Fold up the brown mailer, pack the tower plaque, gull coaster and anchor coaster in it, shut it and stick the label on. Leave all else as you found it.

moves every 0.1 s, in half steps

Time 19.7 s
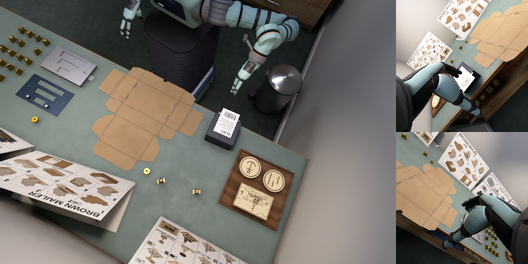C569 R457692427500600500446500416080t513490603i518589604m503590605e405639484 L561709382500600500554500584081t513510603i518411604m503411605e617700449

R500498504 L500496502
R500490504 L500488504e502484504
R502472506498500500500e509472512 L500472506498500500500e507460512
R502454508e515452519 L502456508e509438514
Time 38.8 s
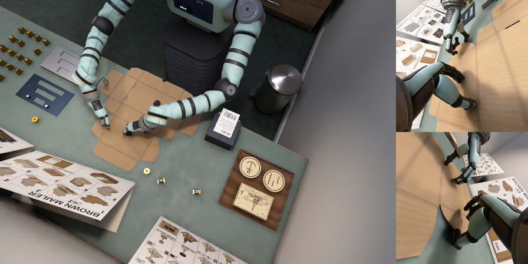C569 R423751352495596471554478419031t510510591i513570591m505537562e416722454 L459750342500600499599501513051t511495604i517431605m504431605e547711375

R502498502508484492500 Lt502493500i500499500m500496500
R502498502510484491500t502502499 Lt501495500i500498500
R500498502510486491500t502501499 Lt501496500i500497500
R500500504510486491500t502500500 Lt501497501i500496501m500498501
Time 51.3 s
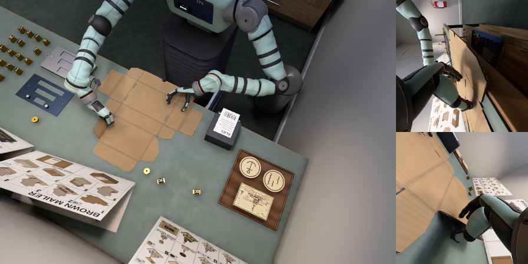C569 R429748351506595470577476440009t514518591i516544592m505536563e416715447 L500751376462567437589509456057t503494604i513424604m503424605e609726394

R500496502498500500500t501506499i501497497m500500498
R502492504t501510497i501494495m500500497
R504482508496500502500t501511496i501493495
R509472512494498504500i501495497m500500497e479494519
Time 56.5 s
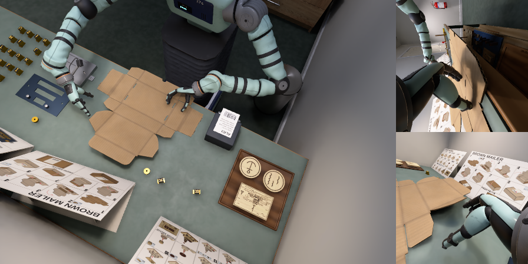C569 R410738366553584487506481402059t513490603i513587604m505536562e401709465 L499752376461567437589510456057t503494604i512424604m503424605e609725393

R492504498531518488500
R492504498531518488500
R492504498528516491500
R494500498516510495500
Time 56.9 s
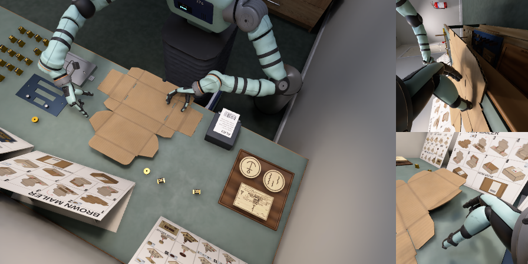C569 R409739367559581498493503400059t513490603i513587604m505536562e400704461 L499752376461567437589510456057t503494604i512424604m503424605e609725393

hold
R500500498
hold
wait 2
R500500496
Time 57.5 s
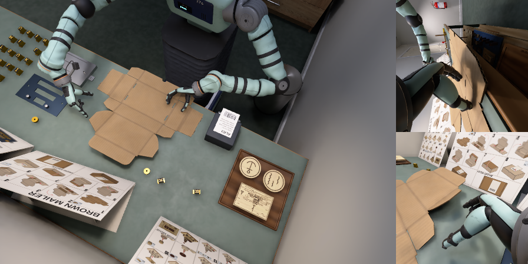C569 R408739367559581498493503400059t513490603i513587604m505536562e400703461 L499752376461567437589510456057t503494604i512424604m503424605e609725393

R500502496
hold
hold
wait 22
R514510491501510488500
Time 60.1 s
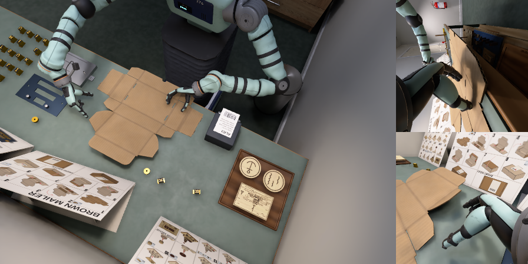C569 R408740366559581498493503400059t513490603i513587604m505536562e401703461 L499752376461567437589510456057t503494604i512424604m503424605e609725393

R525520485501520476500
R529524482499524472500
R531524482499524472500
R535522482499522472500
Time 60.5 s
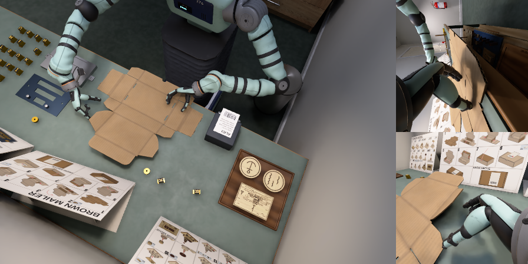C569 R415744363572568487477506403059t513490603i513587604m505536562e402710462 L499752376461567437589510456057t503494604i512424604m503424605e609725393

R541520480499520476500
R543514476499514484500
R547506476497506490500
R547498478498502494500
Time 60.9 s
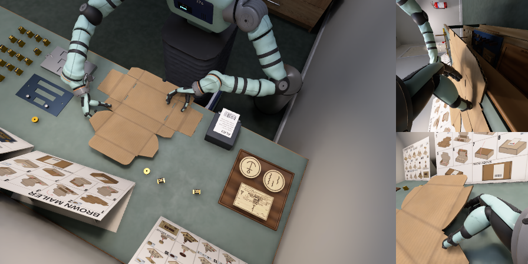C569 R425747357579557479468509406059t513490603i513587604m505536562e405714461 L499752376461567437589510456057t503494604i512424604m503424605e609725393

R543490486500498496500
R532474504500490498500
R523462521500482502500e482478509
R516458533500476508500
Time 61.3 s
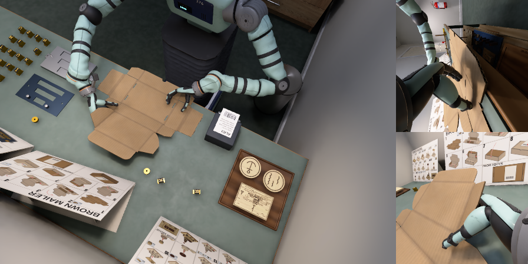C569 R433742358581556484474509404059t513490603i512588604m505536562e404712461 L499752376461567437589510456057t503494604i512424604m503424605e609726393

R514460539503472512500i501502499
R512470539499470514500
R512478537495468514500i501502499
R510484536495466514500
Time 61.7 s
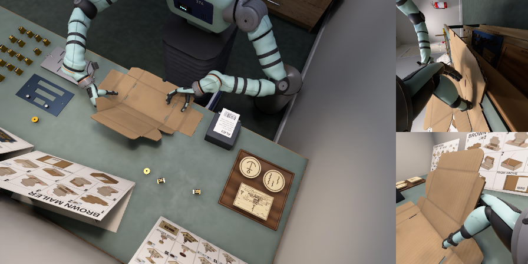C569 R435735368576565500495506400059t513490603i513587604m505536563e401708464 L499752376461567437589510456057t503494604i512424604m503424605e609726393

R510488536493466514500i501503499
R510490534491466515500
R510492532491466516500i501503499
R509494528491468516500
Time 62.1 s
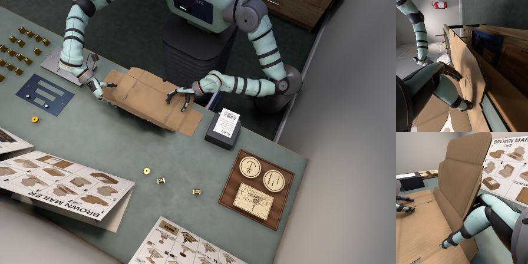C569 R437733376566574513520500402060t513490603i513590604m505536563e399706465 L499752376461567437589510455057t503494604i512424604m503424605e609726393

R507496522489470517500
R505498518487470517500
R505500518485470517500
R505500518485470517500
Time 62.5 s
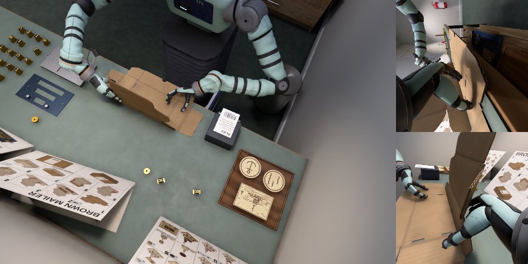C569 R437733381552583518542493410061t513490603i513590603m505536563e399706465 L499752376461567437589510455057t503494604i512424604m503424605e609726393

R507502520483472517500i501500500
R509506522481476519500
R509510524477480519500i501498501
R511516523475484519500
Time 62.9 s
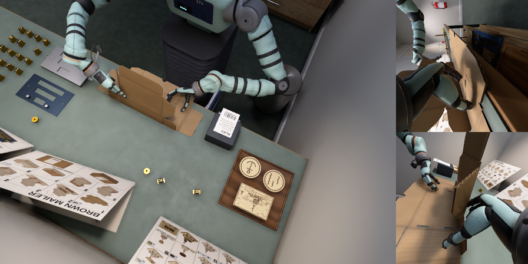C569 R439734386536592512559487421061t513490603i513591603m505536563e398707469 L499752376461567437589510456057t502494604i512424604m503424605e609726393

R511522523477486521500
R511530521479490521500i501497501
R511536519483496519500
R507532514489498515500i501496501
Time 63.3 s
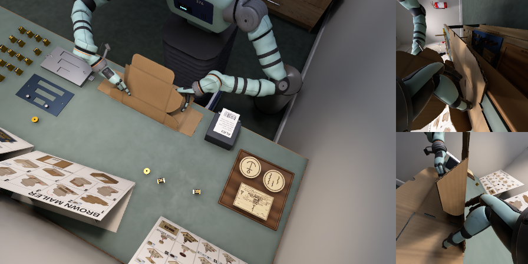C569 R441741390521598498567484427061t513490603i513591603m505536563e397711476 L499752376461567437589510456057t503494604i512424604m503424605e609726393

R504526508494500508500i500496502
R502516504498500504500i500495502
hold
hold
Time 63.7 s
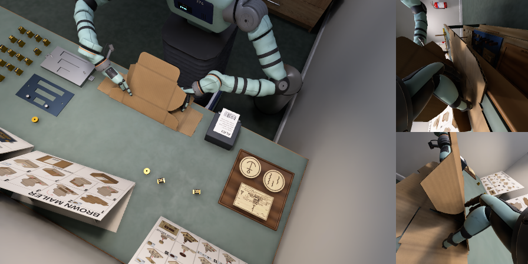C569 R441744392517598494568484428061t513490603i512591603m505536563e397713478 L499752376461567437589510455057t503494604i512424604m503424605e609726393

Ri501493503
R502508500
R502514502
R502518504i502493503
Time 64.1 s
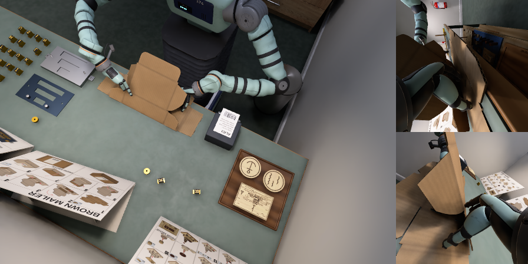C569 R441744392517598494567483428061t513490603i511591603m505536563e398714479 L499752376461567437589510456057t503493604i512424604m503424605e609726393

R502520504
R502520504
R502522504504500502500i504490504
R502522502i505488505
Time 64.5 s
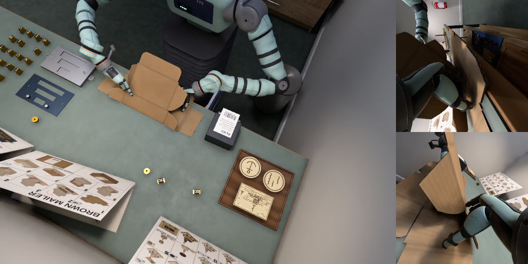C569 R442746393519598492567481428062t513490603i510594601m505536563e398715480 L499752376461567437589510455057t503494604i512424604m503424605e609726393

R504524502i505487505
R504526504i505486505
R504526504i506485506
R504526502i506483506
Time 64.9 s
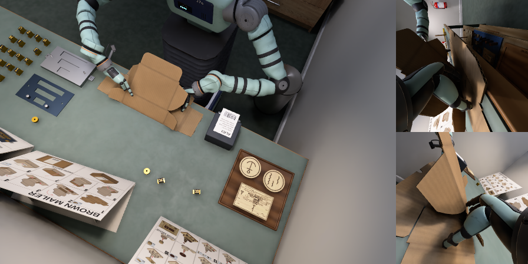C569 R442747394519598491566480428063t513490603i510595601m505536563e398716482 L499752376461567437589509455057t502494604i512424604m503424605e609726393

R504524502i507481507
R504526502i507479507
R504528502i507478507
R506528502i507476508
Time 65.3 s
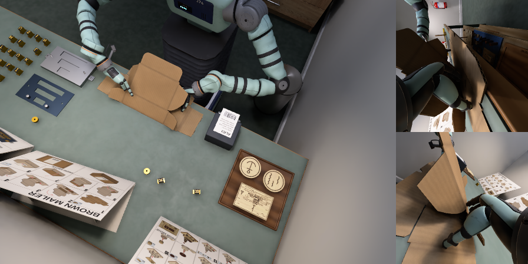C569 R442747394520597490566479428063t513490603i510596601m505536563e398717482 L499752376461567437589509455057t502494604i512424604m503424605e609726393

R506528504i508475508
R506530504i508473508
Ri508472508
Ri508470508
Ri509469508
R504532504i509468508
Ri509467508
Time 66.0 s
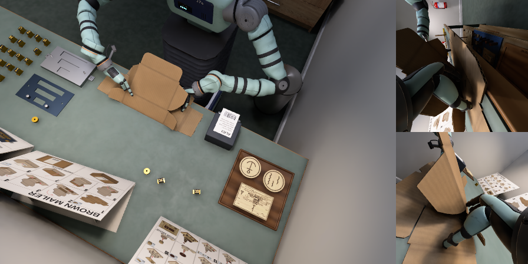C569 R442747394520597489565478427063t513490603i511595601m505536563e398717483 L499752376461567437589510455057t502494604i512424604m503424605e609726393

Ri509466507
Ri508465507
Ri508464507
R506530506
Ri508464507
R504532506
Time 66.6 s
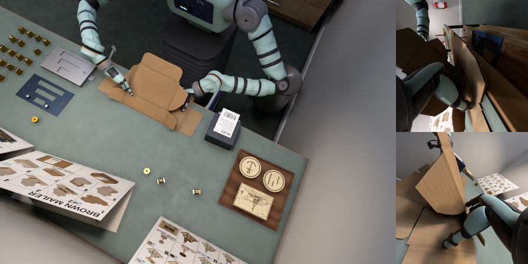C569 R442747393521597489565478427062t513490603i511592602m505536563e398717483 L499752376461567437589510455057t502493604i512424604m503424605e609726393

R504532506i509464506
hold
Ri508464506
R504532508i508463505
hold
R504530506
hold
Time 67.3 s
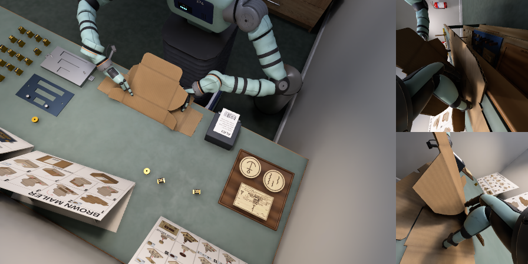C569 R442747393521597489565478427061t513490603i513591603m505536563e398717482 L499752376461567437589510455057t502493604i512424604m503424605e609726393

R504532508
hold
Ri507463505
R504530508
hold
R504532508
hold
hold
R504530508
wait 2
R498514500514492507500t499508500i502483504 Lt510504501i503500501m501500500
R494498492516492505500t500512496i500485500 Lt510505501i503499501m501499500
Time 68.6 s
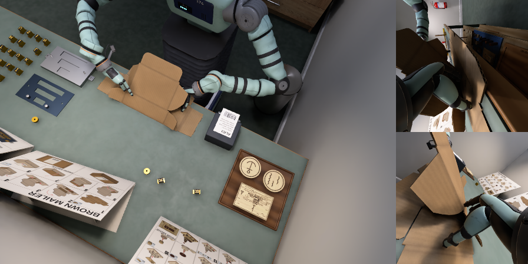C569 R442746392520598492566481427057t513494604i514590604m505536563e398716481 L499752376461567437589510455057t502493604i512424604m503424605e609726393

R489486489516494505500t500515490i499486497 Lt510506501i503498501m501498500
R481474483514496501500t500512488i499486494 Lt510507501m501498500
R470474470516496495500t500505493i500487489 Lt512508501i504498501
R460478460520496493500t500503495i500495494 Lt514509501i505497501
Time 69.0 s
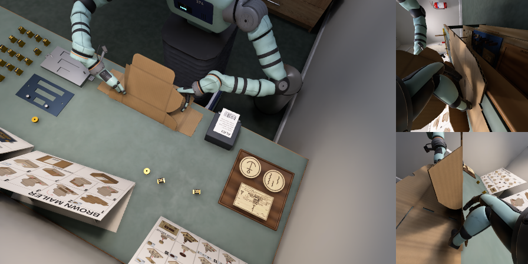C569 R436741388523597504568487427034t513507593i513573595m505536563e398711474 L499752376461567437589509455058t502494604i511424605m503423605e609726393

R444480469516498495500i500495494 Lt516510500i506497500
R429480484508502500500t500506498i500496501m500500499 Lt519511500i507496500
R425480512500510506500t500512498i501488500m500500497 Lt521512500i508497500
R428482538493516512500t500500499i500500499m500501500 L500518494t522512500i508496501
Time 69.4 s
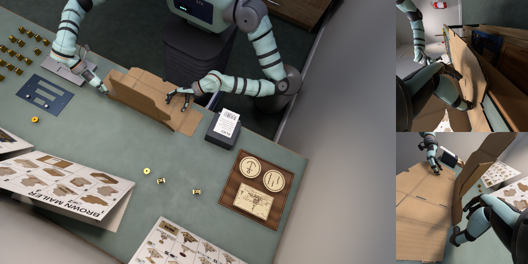C569 R421736387522597506564491424023t513515591i513565594m505536561e397705470 L499751376462567437589509455059t504495604i513423605m503422605e608726393

R451486557487522515500t500496500i500502497m500500501 L502498498t524513499i509496500
R477488567485526517500 L504478498506498496500t525513498
R501490566485528515500t500497500 L496474494518496491500t523510498i509498500
R521492555485528511500 L487480491527492489500t515505498i500501500
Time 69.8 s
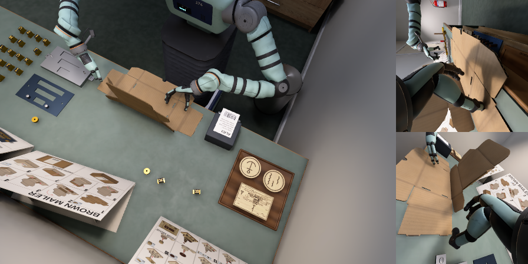C569 R416734400510599491549488413031t513509591i513569591m505536562e391701493 L498747374467574442590508458075t526508603i523419605m504422605e607722389

R550500531488530507500 L481482487531490486500t511501498i496502500
R578508506492532502500 L479484487533492486500t497496501
R595512487494530500500e510540467 L479484485533492486500t488493502
R601512479494530498500e521564445 L481484485533492486500t485493502
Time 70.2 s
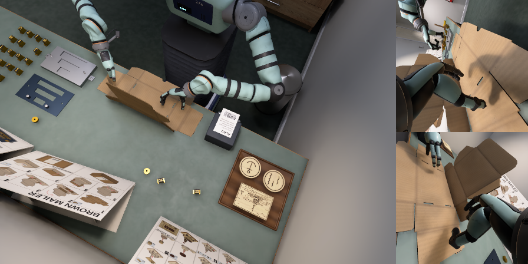C569 R434736401504599484528483405031t513509591i513569591m505536562e391703496 L494744372479589460594507466070t523504604i518421605m504422605e598715379

R603512477494532498500e532574428 L481486487531494484500t487495501
R595510479494530498500 L481484487531494484500
R557504487496518498500 L481484487531492486500
R520500497 L481484485531492486500t498499500
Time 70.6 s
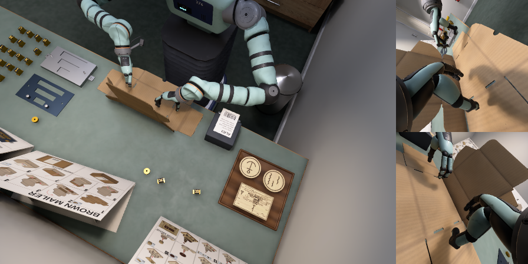C569 R450738396502598480511480403031t513509591i513569591m505536562e398716483 L490742369491598483596504473067t514501604i518421605m504422605e589708373

L479486487531492486500
R498500502500500500500 L481486489529492486500
L490490493518496493500
L498496498
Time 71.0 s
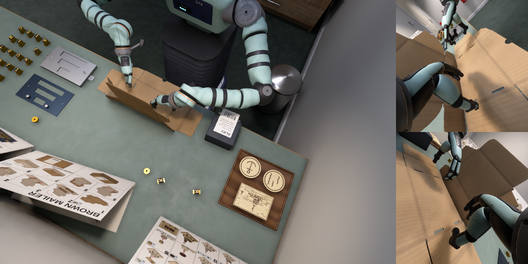C569 R449738396502598480510480403031t513509591i513569591m505536562e398716482 L487740367499600500597501477066t513500604i518421605m504422605e581703370

L502498502500500500500
hold
hold
hold
R502498504 L498500502
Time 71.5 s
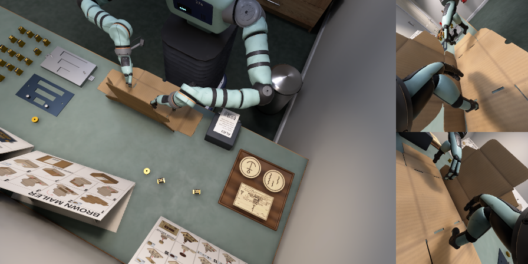C569 R450738397502598480510480403031t513509591i513569591m505536562e398716483 L487740367499600500597501477066t513500604i518421605m504422605e581703370

L498502502
R500498504
hold
hold
hold
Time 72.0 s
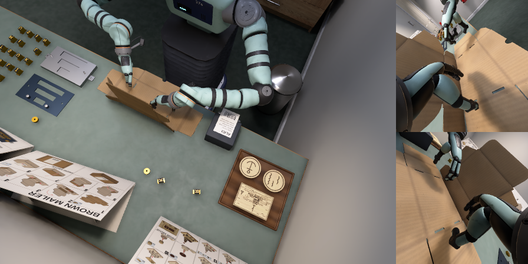C569 R449738397502598480510480403031t513509591i513569591m505536562e398716483 L487740367499600500597501477066t513500604i518421605m504422605e581704370

B497497500
B489489500
B478478501
B469470501
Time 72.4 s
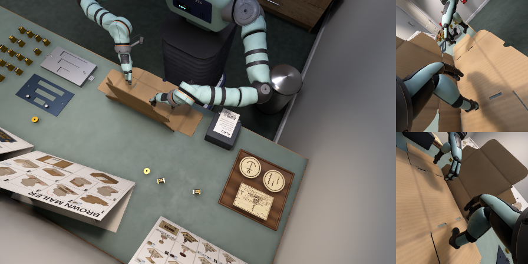C569 R448738402502598481511480403031t513509591i513569591m505536562e396716490 L485741373499600501597501477066t513500604i518421605m504422605e579704377

B465465501
B466466501
B471471500
B480480500
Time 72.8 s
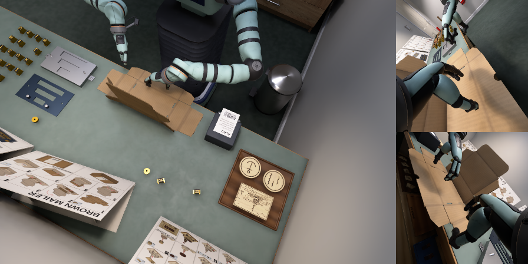C569 R441738424502598479511479403031t513509591i513569591m505536562e390716509 L478740395499600499597500478066t513500604i518421605m504422605e573704396

B491492500
hold
hold
hold
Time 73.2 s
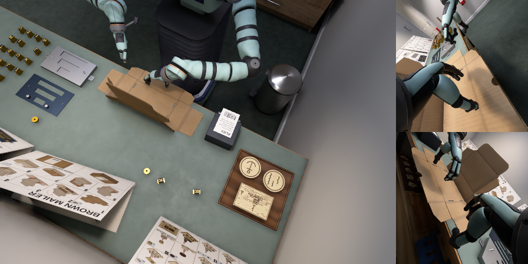C569 R441738425502598480511480403031t513509591i513569591m505536562e389716511 L478741396499600500597501478066t513500604i518421605m504422605e572704399

L498492508
hold
hold
hold
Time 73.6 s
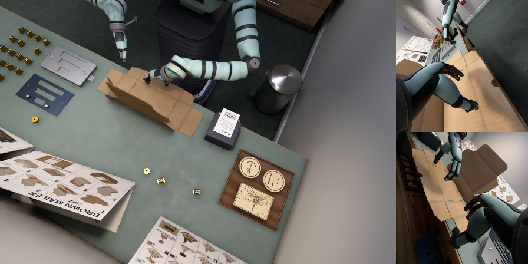C569 R441738426502598480511479403031t513509591i513569591m505536562e389716512 L478740397499600500597501478066t513500604i518421605m504422605e572704399

hold
hold
R539502488492510500500 L500504468
R579506472484522501500 L498514432
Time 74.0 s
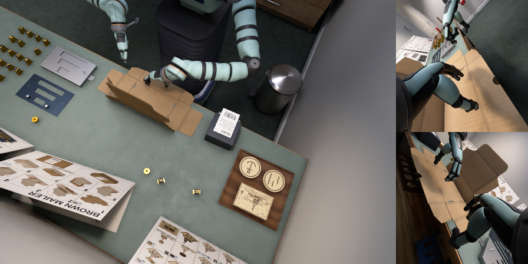C569 R444739425502597478508477403031t513509591i513569591m505536562e391719509 L478741393499600500597501478066t513500604i518421605m504422605e572704399

R594506463480526501500 L498518420
R596508463480524501500 L500516420
R590512467480524501500 L500516428
R583516472478522501500 L497518440498498500500
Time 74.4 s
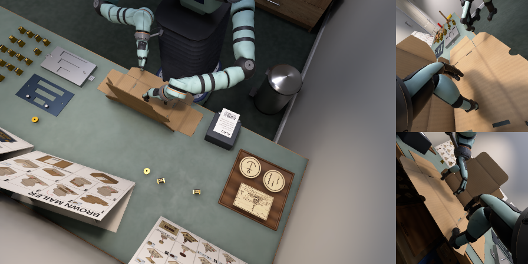C569 R464741416496593464490464407031t513509591i513569591m505536562e412736495 L477745376499600501597501477066t513500604i518421605m504422605e566705399

R559530479480516503500e561532481 L498520464
R533542486482510503500e526514495 L499520488
R516528495
R504506500496502500500 L500500504
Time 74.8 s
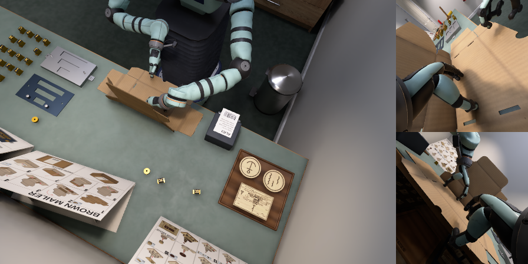C569 R473748412491588454483453413031t513509591i513569591m505536562e421741493 L477750371499600501598501478066t513500604i518421605m504422605e563707399

R500498502
L500498502
hold
hold
hold
